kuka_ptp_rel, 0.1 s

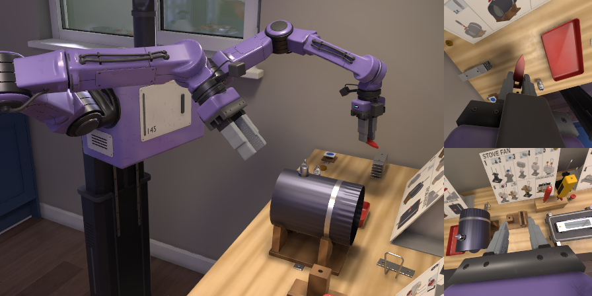R joints 141 56 63 123 64 74 37, 527 -166 358, 69 14 -71, 20 -98 0, 42. L joints 147 59 22 87 -42 -88 12, 526 479 203, 8 6 -99, -39 -91 -9, 21. Torso joints 756. Base. Camera 983 -859 686, -56 74 -37, 79 62 3

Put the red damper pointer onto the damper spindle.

L: PTP_REL {A1 -0.22, A2 -1.46, A3 2.01, A4 1.19, A5 2.07, A6 -1.95, A7 -4.83}
L: GRIP(0.0)
